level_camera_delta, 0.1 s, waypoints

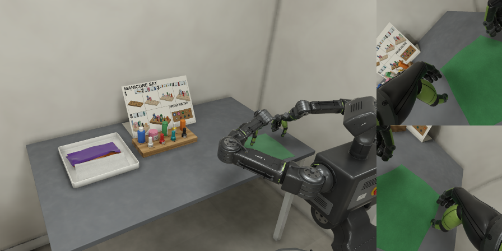R 545 875 1427, 1 100 0, -53 1 85, 46, tips 15 16 124, 21 77 126, 4 78 126, -13 78 122, -27 80 109. L 361 873 1330, 0 100 0, 39 0 -92, 46, tips 15 -16 125, 21 -77 125, 4 -77 125, -13 -78 121, -27 -79 109. Base. Camera 967, 2 51 86, 100 -5 0

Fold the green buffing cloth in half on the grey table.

R508530511499500500501t500500500i500500500m500500500r500500500l500500500 L509531508500500500501t500500500i500499500m500500500r500501500l500500500 B500499500
